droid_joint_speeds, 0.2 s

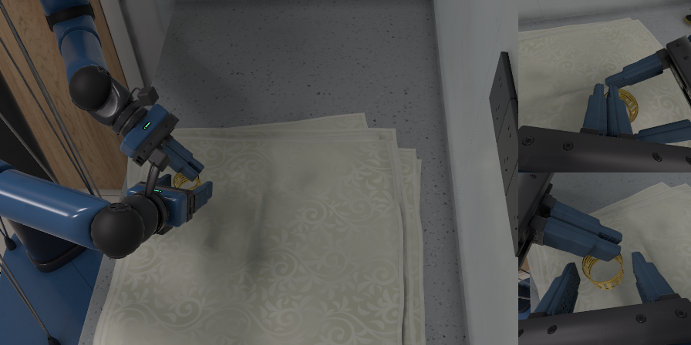R joints -25 34 59 56 -96 86, 490 180 136, -41 71 -57, 84 53 6, 68. L joints -19 -19 127 -37 -61 -143, 482 204 154, 81 28 -51, 29 -96 -6, 5. Torso joints 745. Camera 1161 -108 1031, -53 35 -78, 63 77 -9

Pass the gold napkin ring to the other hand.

[0.00, 0.00, 0.01, 0.00, -0.01, 0.01, 0.70, 0.00, 0.00, 0.00, 0.00, 0.00, 0.00, 1.00, 0.000]
